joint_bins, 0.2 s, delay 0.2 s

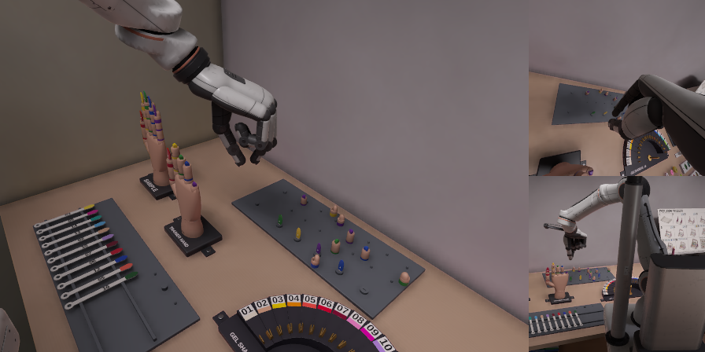R joints -44 20 104 -65 53 78, 584 343 214, 4 -2 -100, 96 -26 5, 0, tips 22 53 176, 23 82 177, 9 62 104, -14 57 92, -30 56 83. Torso joints 519. Base. Camera 372 -213 548, 34 77 -54, 92 -40 2

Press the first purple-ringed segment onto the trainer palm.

142 145 112 128 123 127 5 128 128 128 128 128 128 128 128 128 128 128 128 128 128 128 128 128 128 128
